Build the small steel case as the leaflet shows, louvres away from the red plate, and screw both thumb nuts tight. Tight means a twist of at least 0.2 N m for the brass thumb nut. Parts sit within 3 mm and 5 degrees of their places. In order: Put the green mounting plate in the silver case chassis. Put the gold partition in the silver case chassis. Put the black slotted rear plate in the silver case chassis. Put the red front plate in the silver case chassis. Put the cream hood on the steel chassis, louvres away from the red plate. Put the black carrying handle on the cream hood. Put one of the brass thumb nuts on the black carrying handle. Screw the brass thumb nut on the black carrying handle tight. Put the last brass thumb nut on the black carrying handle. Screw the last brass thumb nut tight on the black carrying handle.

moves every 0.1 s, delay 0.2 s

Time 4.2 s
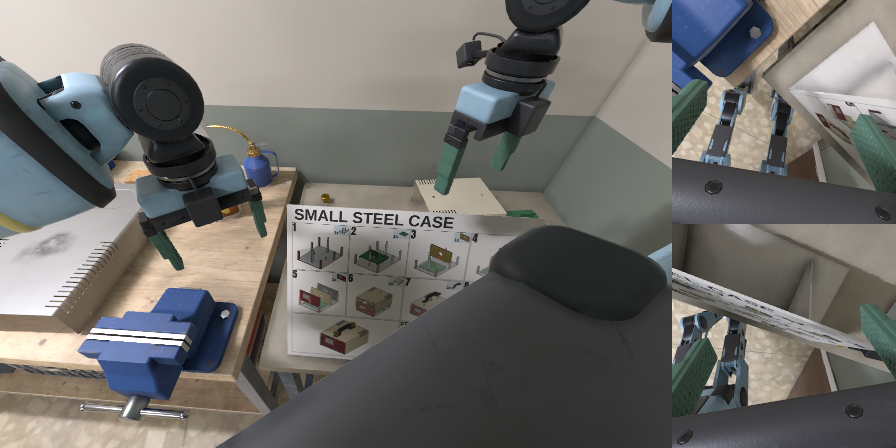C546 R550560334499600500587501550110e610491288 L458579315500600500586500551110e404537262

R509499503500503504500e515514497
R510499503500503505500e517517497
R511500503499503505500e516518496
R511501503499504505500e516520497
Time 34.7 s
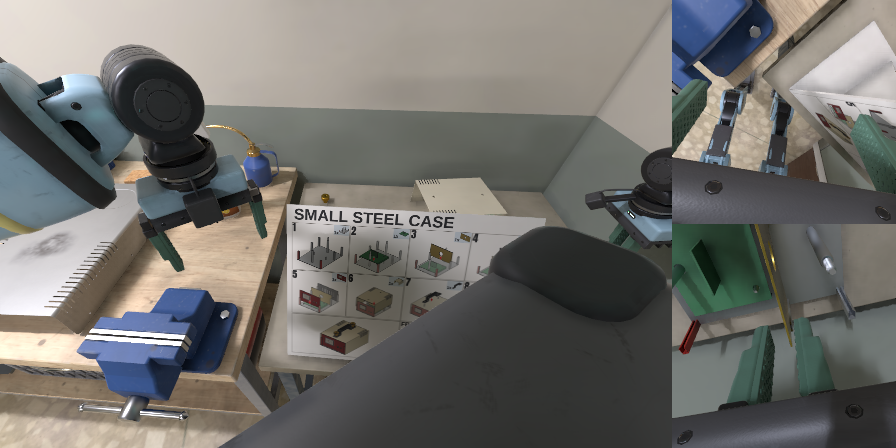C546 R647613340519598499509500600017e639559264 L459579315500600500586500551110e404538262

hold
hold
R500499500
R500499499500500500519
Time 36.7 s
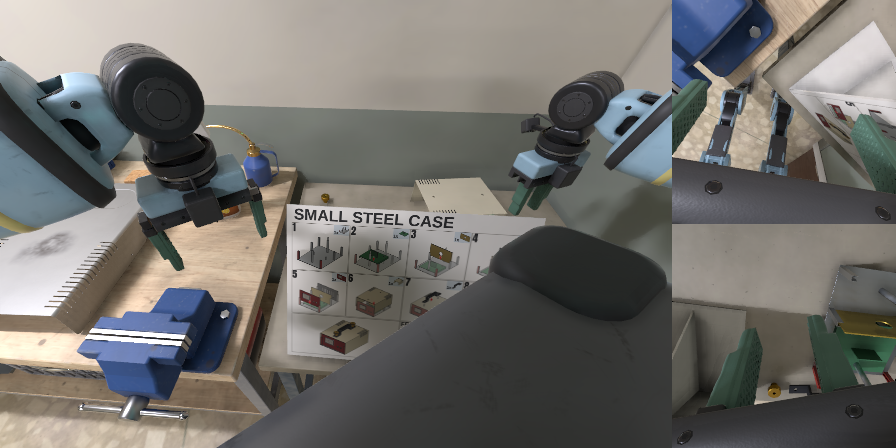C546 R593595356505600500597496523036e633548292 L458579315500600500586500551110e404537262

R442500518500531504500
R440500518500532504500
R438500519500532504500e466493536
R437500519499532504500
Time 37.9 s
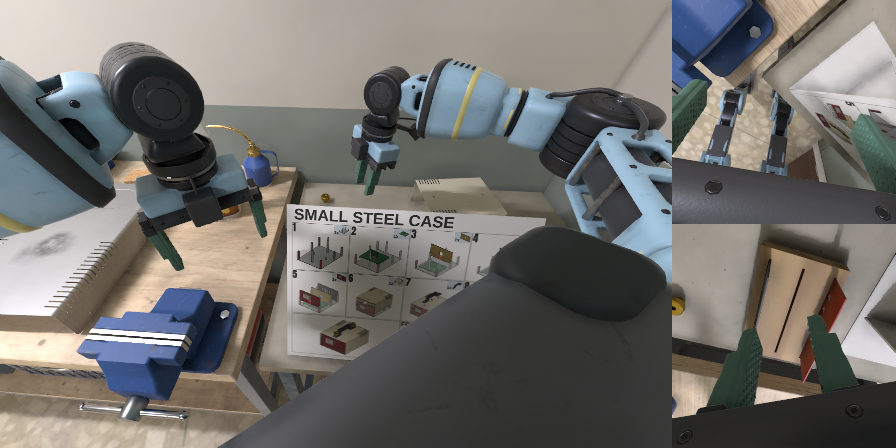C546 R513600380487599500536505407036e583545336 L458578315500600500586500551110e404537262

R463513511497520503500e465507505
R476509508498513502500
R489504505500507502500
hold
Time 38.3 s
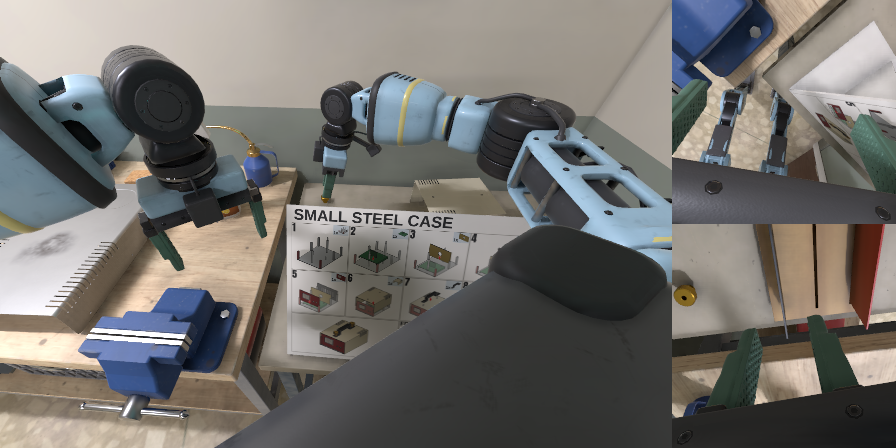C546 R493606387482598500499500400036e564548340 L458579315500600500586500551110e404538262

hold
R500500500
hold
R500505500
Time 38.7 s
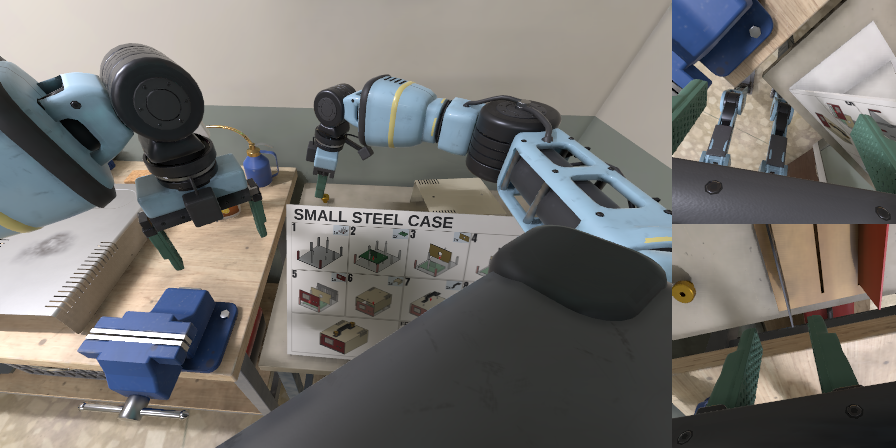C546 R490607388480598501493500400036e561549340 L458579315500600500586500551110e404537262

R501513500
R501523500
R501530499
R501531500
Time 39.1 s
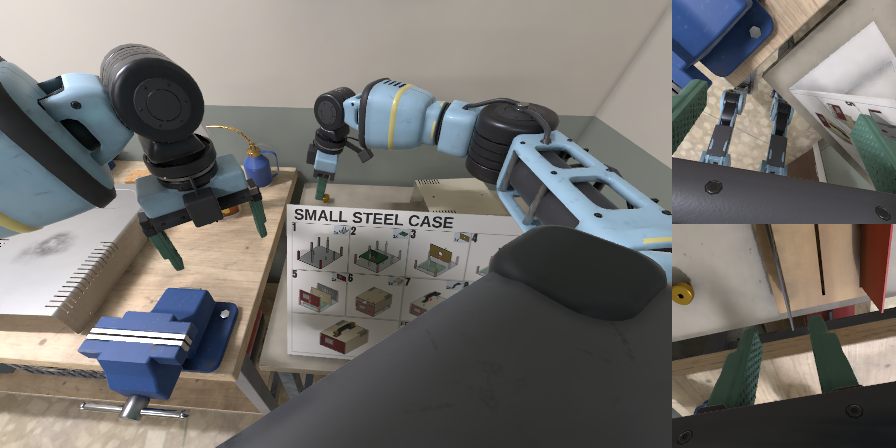C546 R490610388480598502493500400036e562550340 L458579315500600500586500551110e404537262

R501526500
R500519500
R500513500
R500508500
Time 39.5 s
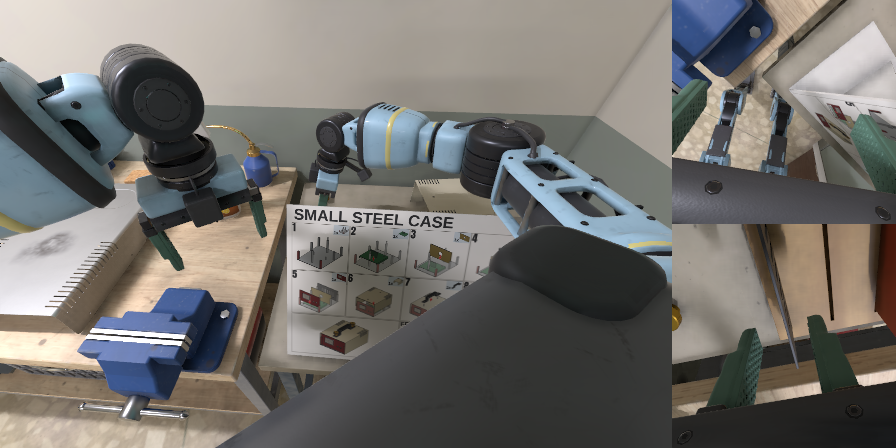C546 R490622388480598501493500400036e561556340 L458579315500600500586500551110e404537262

hold
hold
R500500500500500500464
hold
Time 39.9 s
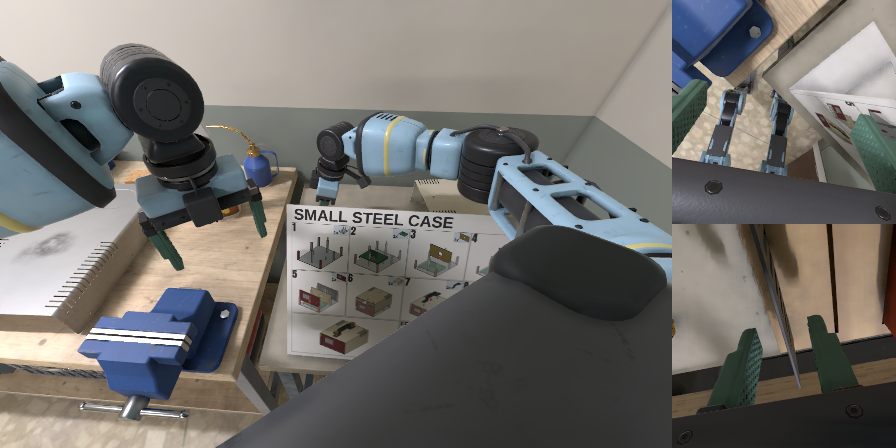C546 R490626388480598502493500400036e560558340 L458579315500600500586500551110e404537262

hold
hold
hold
hold
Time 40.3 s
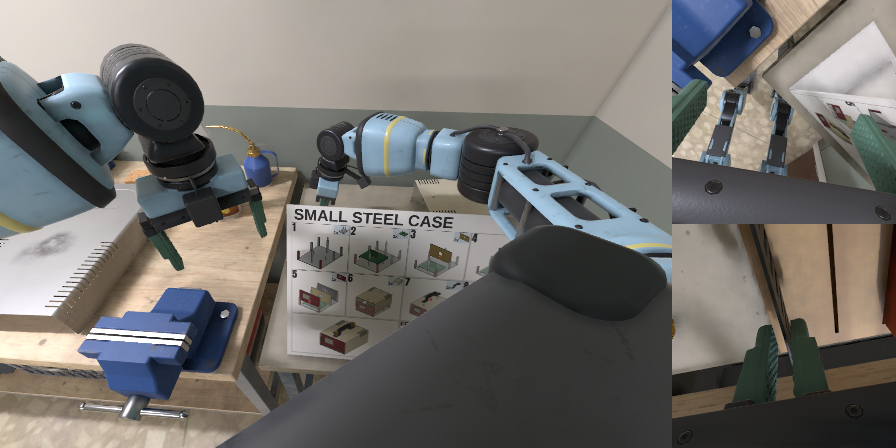C546 R490626388480598502493500400005e560558340 L458579315500600500586500551110e404537262

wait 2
R500495500
R500490500
R500481500e501488502
R501474500e503484501
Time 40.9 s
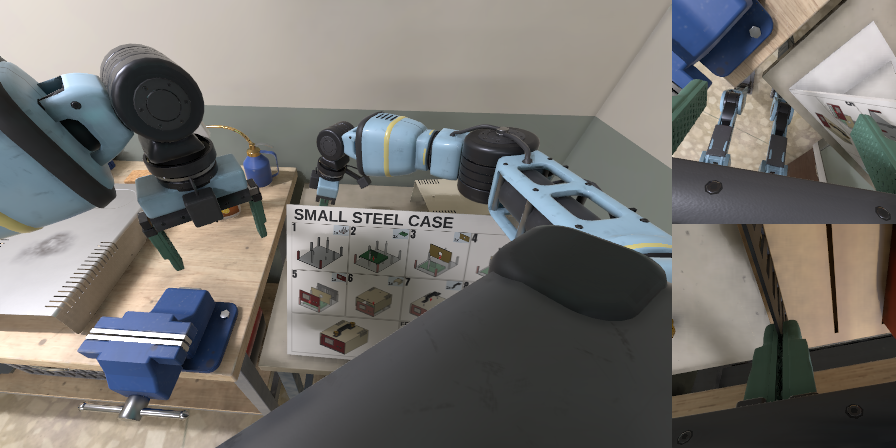C546 R490626388480598501493500400002e560558340 L458579315500600500586500551110e404537262

R508468499e511484501
R518468496e521484500
R532472493
R543473491
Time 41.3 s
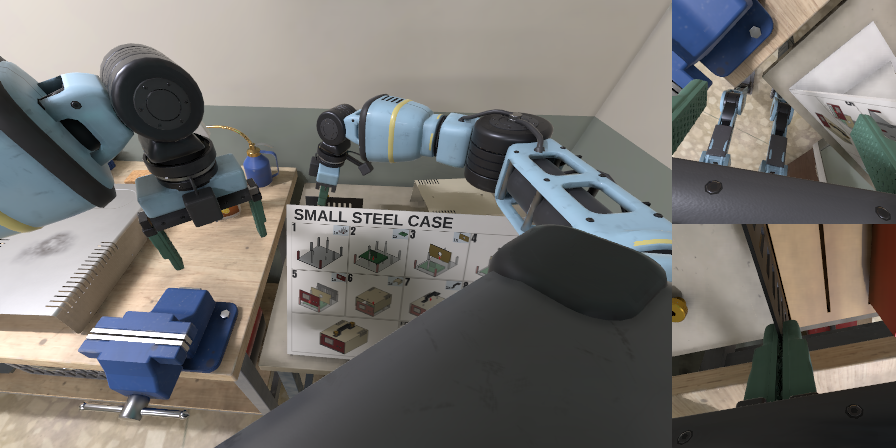C546 R491615388480598502493500400002e563552340 L458579315500600500586500551110e404537262

R552477489
R556479489
R558480488
R559480488499500499500
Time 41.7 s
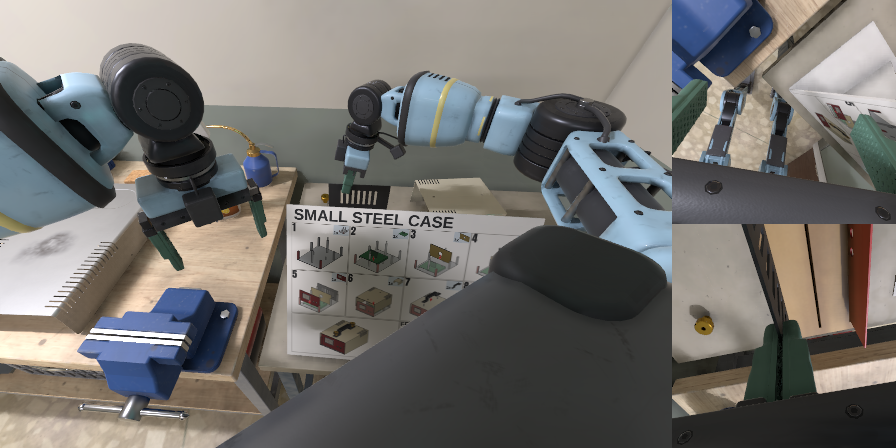C546 R509603384480598502493501400002e582547337 L458579315500600500586500551110e404537262

R559480488
R559479488
R561480488
R564482487
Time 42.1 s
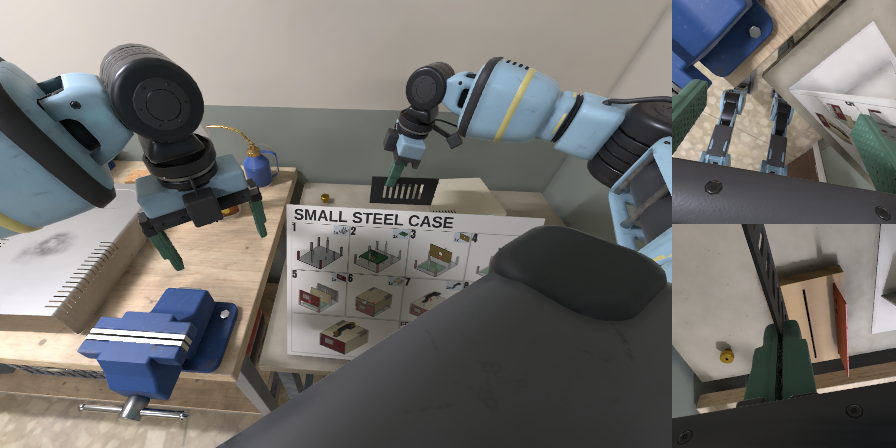C546 R534595378481598502493500400002e603545327 L458579315500600500586500551110e404537262

R564488487
R563495488
R563502488
R563506487500501500500
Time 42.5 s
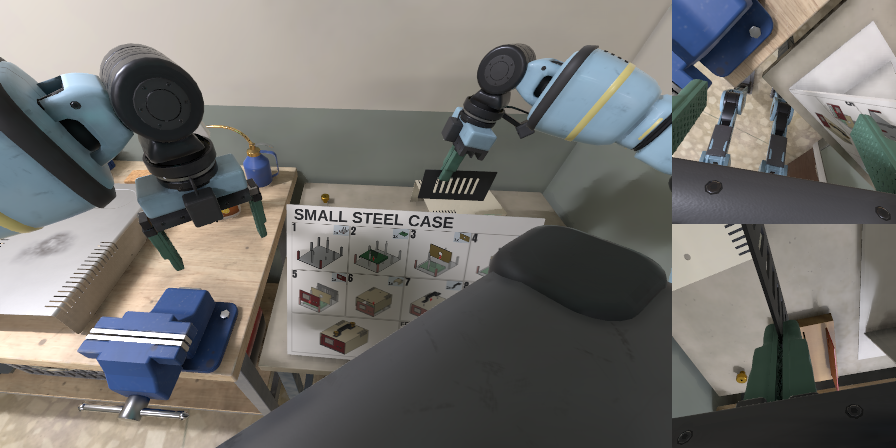C546 R562587373480598502493500400002e619545312 L458579315500600500586500551110e404537262

R562508487e522507467
R562509487
R561509488
R561510488
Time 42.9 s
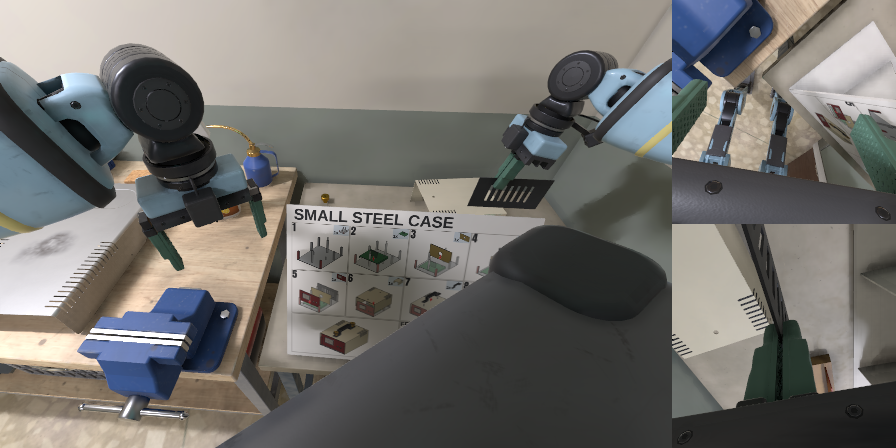C546 R589589367480598502492500400002e630547296 L458579315500600500586500551110e404537262

R559509488
R555511488
R545518491e504505488
R533524494
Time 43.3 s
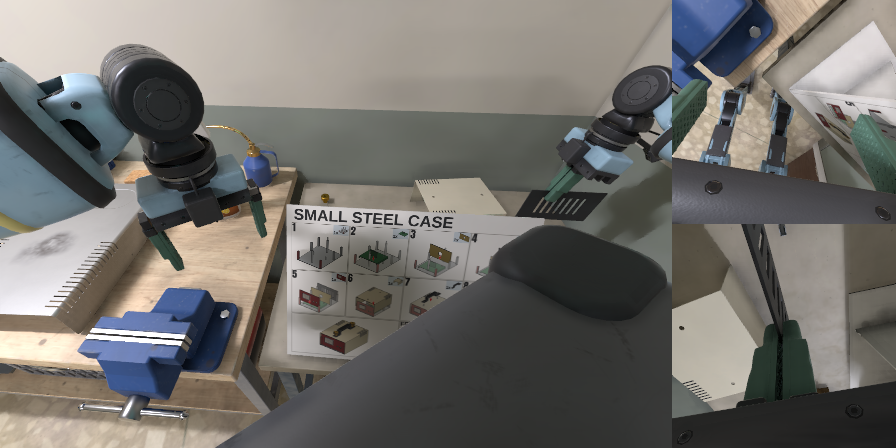C546 R613593362480598502492500400002e636549285 L458579315500600500586500551110e404537262

R519528497
R507528498
R501521500
R500513500
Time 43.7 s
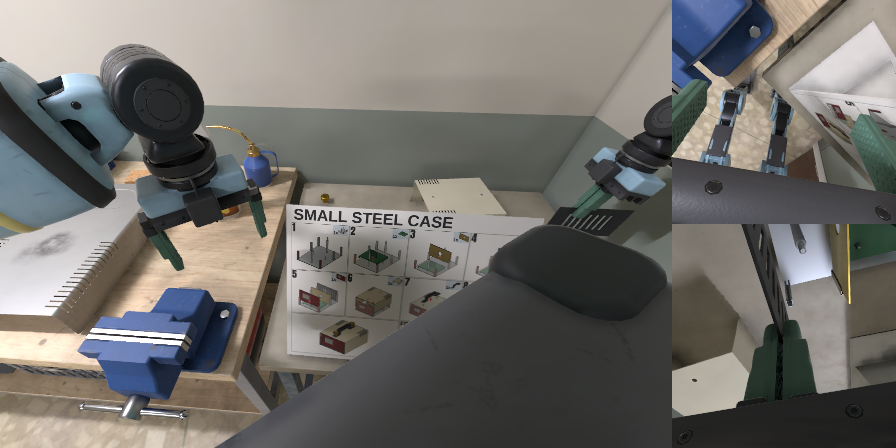C546 R630602359480598502492500400002e637551281 L458579315500600500586500551110e403537262

hold
hold
hold
R499501500
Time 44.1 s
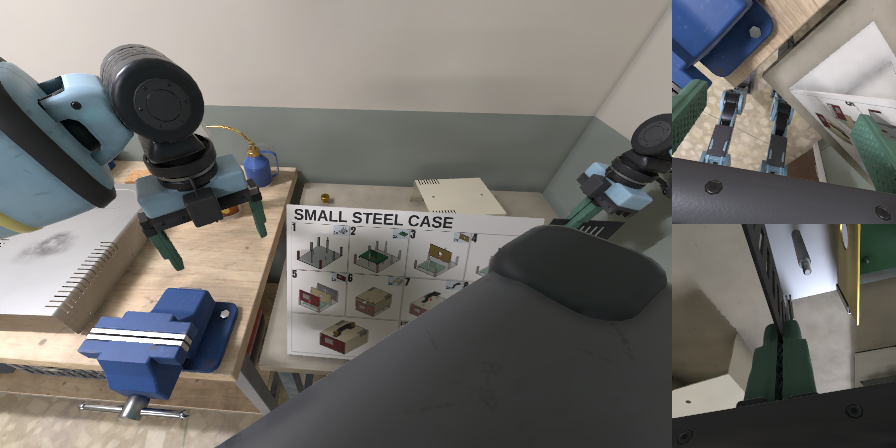C546 R631610359480598502492500400002e637551281 L458579315500600500586500551110e404537262

R498503499499500499500
R498506499
R498508500500500499500
R499508500
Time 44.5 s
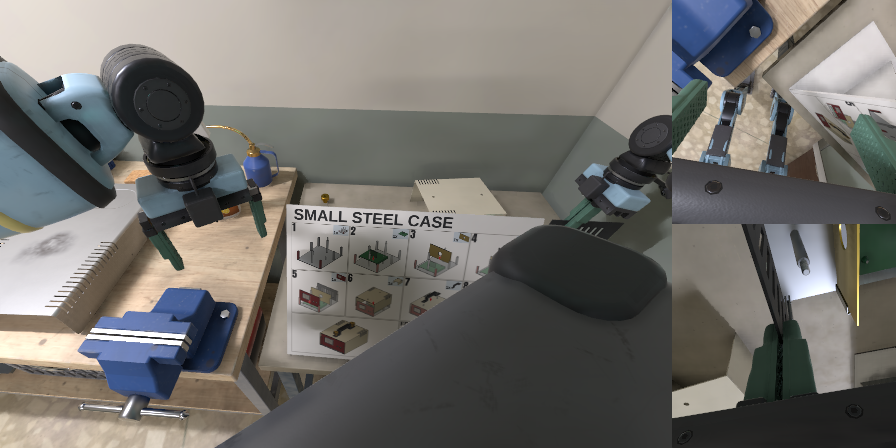C546 R631611358481598501492500400002e637551281 L458579315500600500586500551110e404537262

R500508499
R500507500
R500504500
R500502500
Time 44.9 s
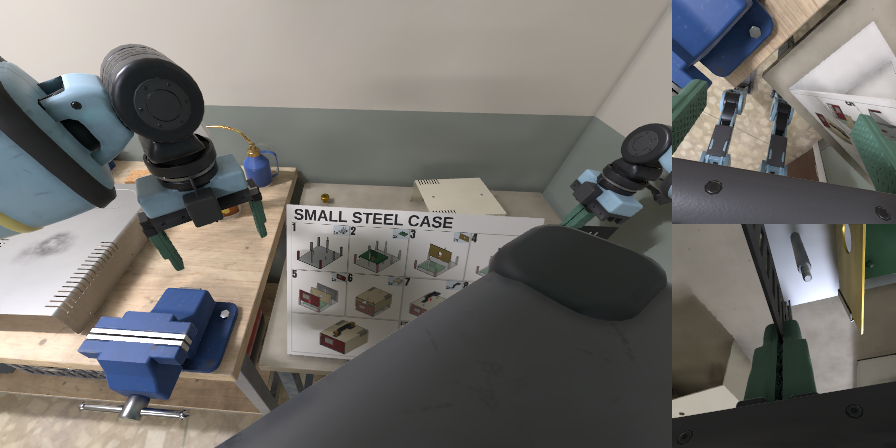C546 R630614358482598501492500400002e637551281 L458579315500600500586500551110e404537262

hold
hold
hold
R500504500
R500509500
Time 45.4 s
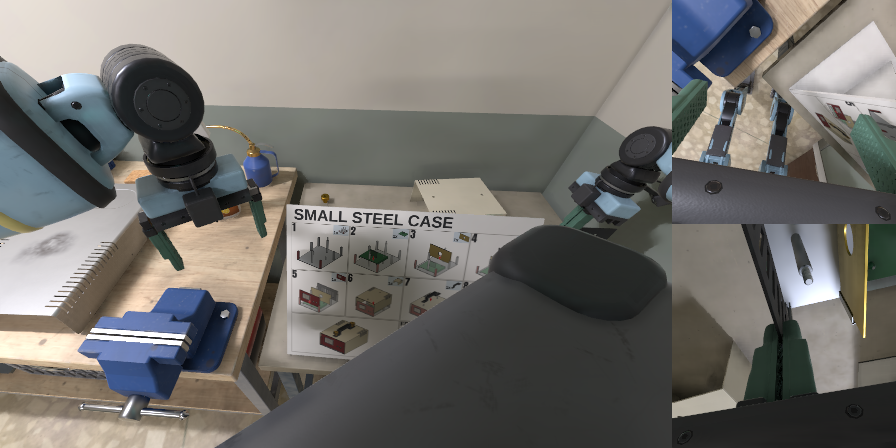C546 R630615358482598501492500400002e637551281 L458579315500600500586500551110e404537262

R500514500500500501500
R500518500e499505502
R500518499
R500514500
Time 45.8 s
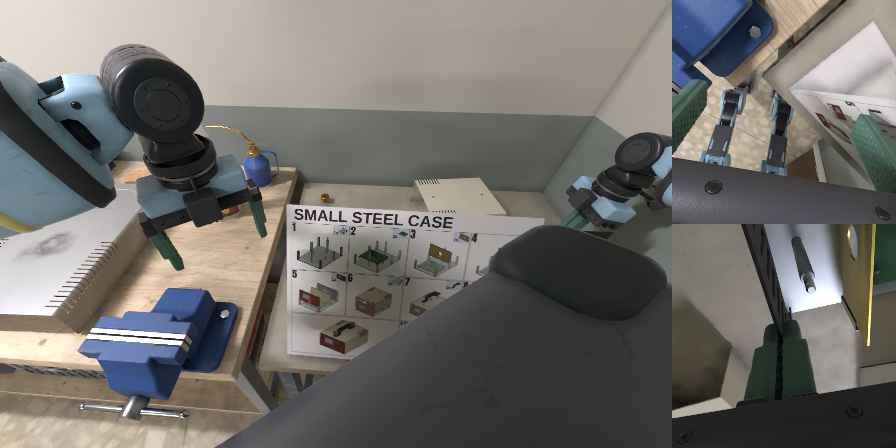C546 R630619358481598501492500400002e636551282 L458579315500600500586500551110e404537262

R500510500
R500506500
R500503500
hold
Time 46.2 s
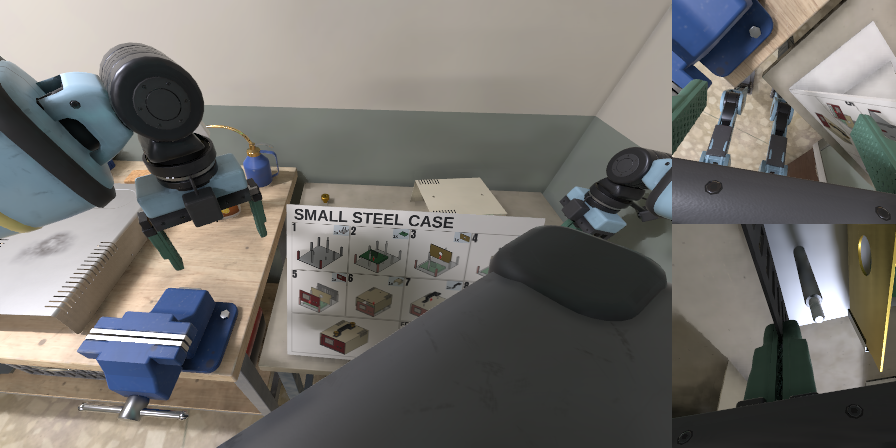C546 R631625358481598501492500400002e636552283 L458579315500600500586500551110e404537262

hold
R500503500500500500516
hold
hold
hold
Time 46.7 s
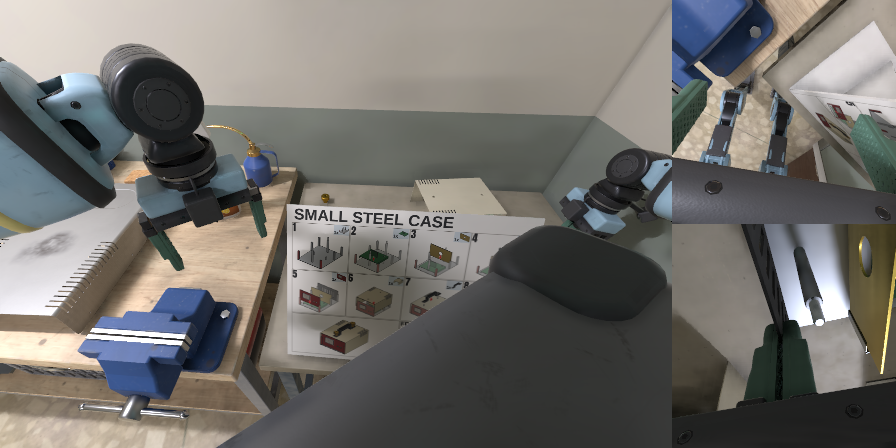C545 R631625358481598502492500400002e636552283 L458579315500600500586500551110e404537262

R499496500
R500491500
R500483500
R500475500
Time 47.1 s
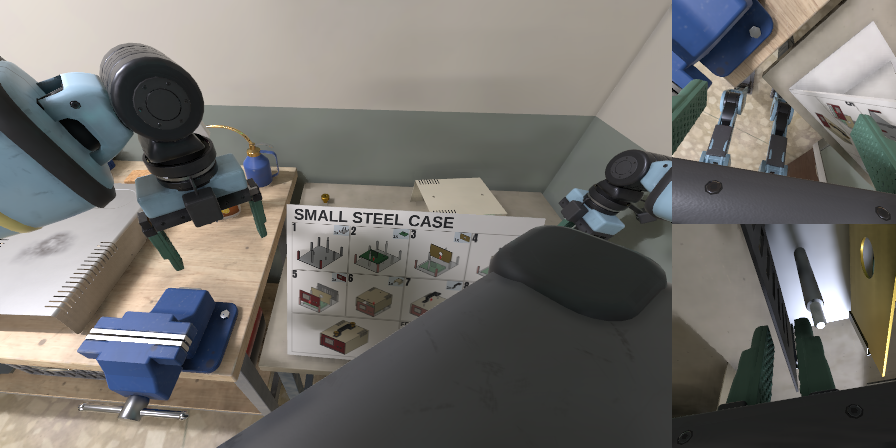C546 R630626358481598502492500400018e636552283 L458579315500600500586500551110e404537262

R500473500
R500480499
R500488500
hold
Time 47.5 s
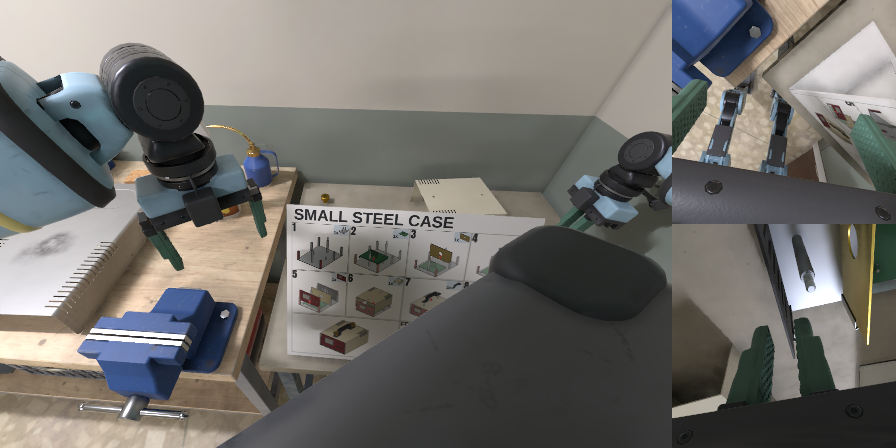C546 R630616358481598502492500400018e637551281 L458579315500600500586500551110e404537262

hold
hold
Re500505500
Re500511499
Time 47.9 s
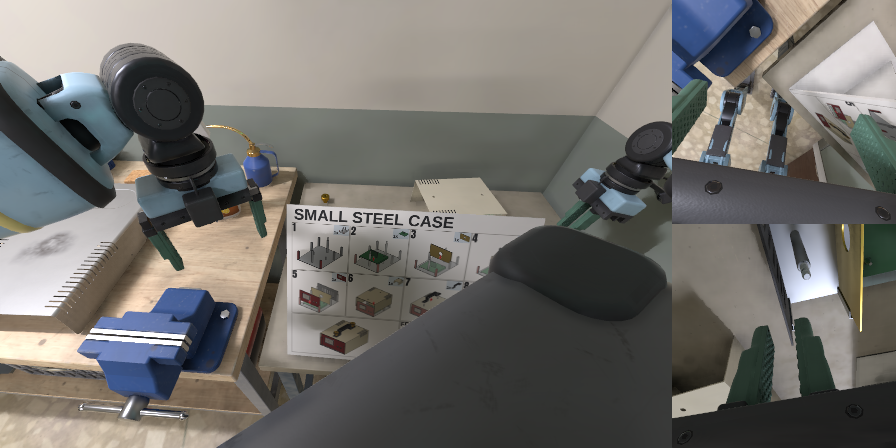C546 R631613358481598502492500400018e637551281 L458579315500600500586500551110e404537262

Re499513499
Re499512500
R500500500e499513500
Re499512500
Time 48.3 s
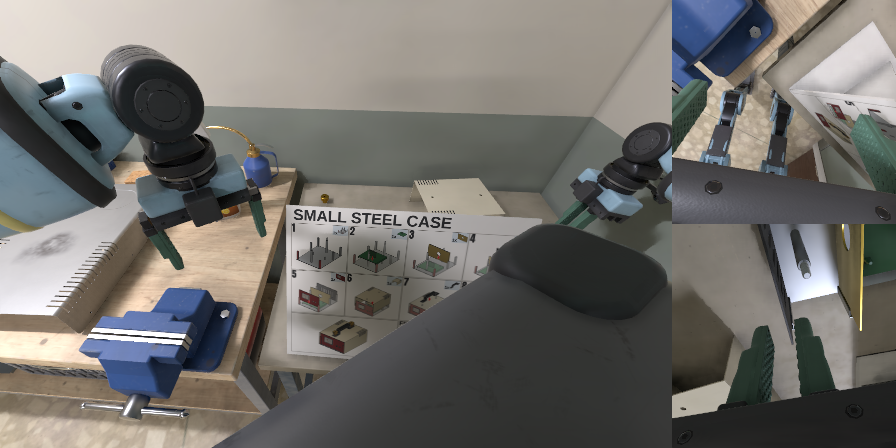C545 R630613358480598502492500400018e637554281 L458579315500600500586500551110e404537262

Re499512501
Re497514501
Re498511500
hold
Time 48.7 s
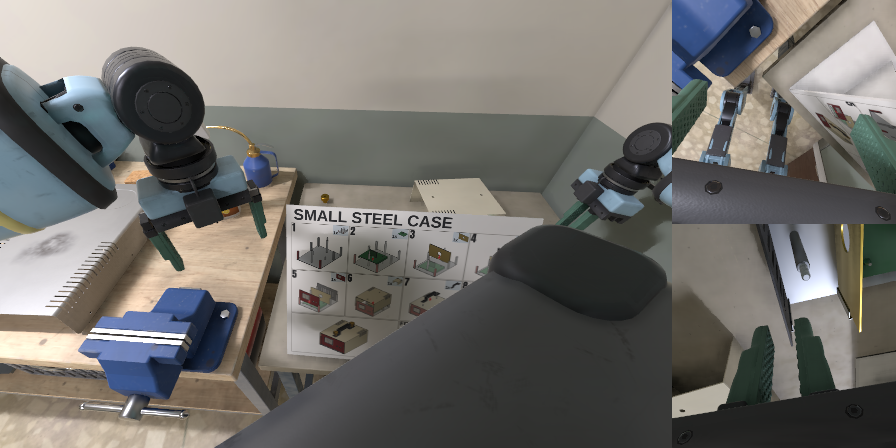C545 R630614358481598501492500400018e636560281 L458580315500600499586500551110e404538262

hold
hold
hold
R496494500501495499518
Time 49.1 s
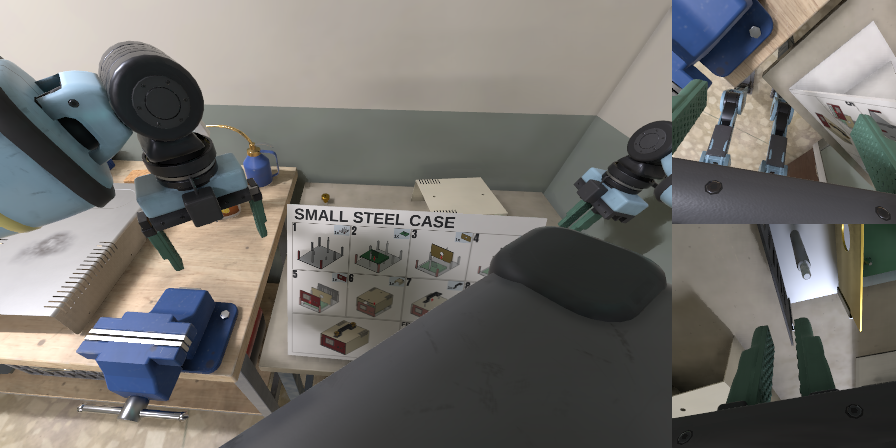C546 R631613358480598502492500400018e636562280 L459578315500600500586500551110e404537262

R491486501502489499500
R484474501503481497500e499498504
R476464501504473496500e499496506
R467456502505465495500e498491512
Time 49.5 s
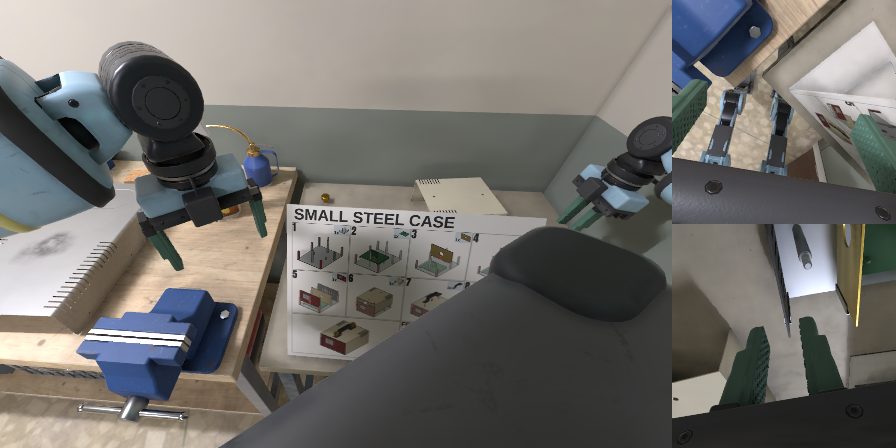C546 R629610358481598502500502400032e636561280 L458578315500600500586500551110e404537262

R461456502504460494500e498485516
R455466502504459495500e497483518
R450481502503459495500
R445497502502460495500
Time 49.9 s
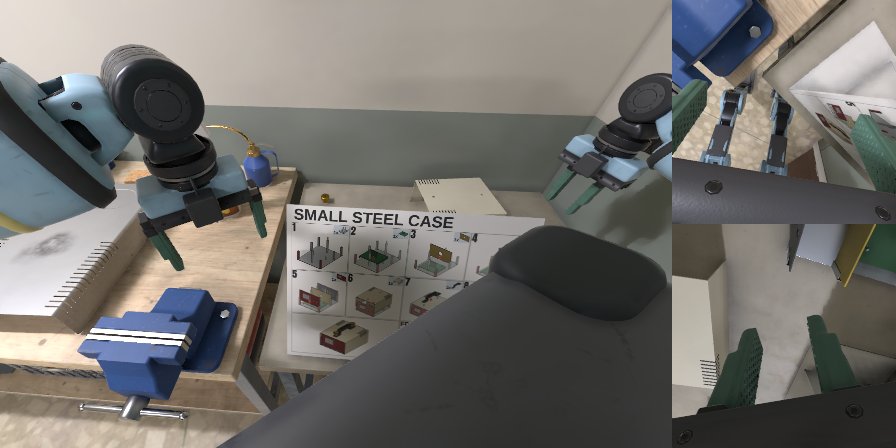C546 R617595359487599501541507409036e635558285 L458579315500600500586500551110e404537262

R440507503501460495500
R437512503501459496500
R434514503500458496500
R436514503500459495500
